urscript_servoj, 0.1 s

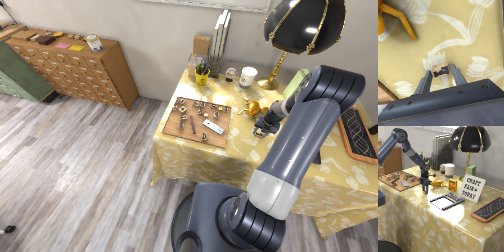R joints 14 56 82 1 41 -1, 535 -116 26, 1 0 -100, -22 -97 -1, 48. Torso joints 498. Base. Camera 10 172 751, 54 15 -83, 26 -96 0
servoj([0.2429, 0.9789, 1.4355, 0.0108, 0.7178, -0.0256])
rq_move(144)
set_torso([0.498])
set_base([0.000, 0.000, 0.0000])

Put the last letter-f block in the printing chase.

rq_move(174)
set_base([0.000, 0.000, -0.0001])
